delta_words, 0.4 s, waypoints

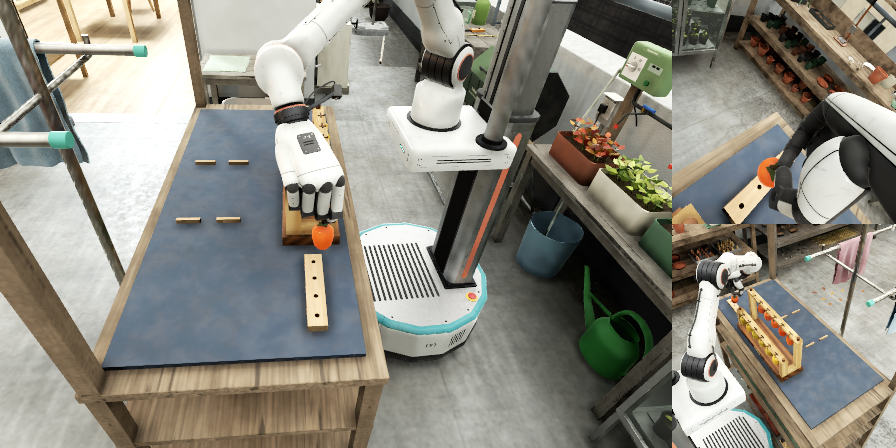R -1 508 622, 3 100 0, 46 -1 -89, 0, tips 24 55 154, 26 74 157, 10 64 90, -14 61 80, -31 60 73. Base. Camera 1484, 4 64 76, 100 -6 0

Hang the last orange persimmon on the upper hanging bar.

R right 46 up 38 near 8 cw 26 tipright 1 open 1t500506498i501494497m500500501r500500500l501500500 B500500500
